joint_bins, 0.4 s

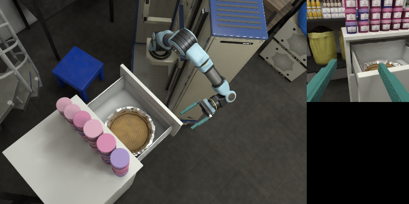R joints -8 29 40 105 88 -105 138, 686 -21 1171, 54 -83 -12, -84 -53 -13, 80. Torso joints 623. Camera 1106 -323 2503, -35 9 -93, -1 99 10

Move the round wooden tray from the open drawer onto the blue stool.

167 90 141 129 180 164 98 255 128
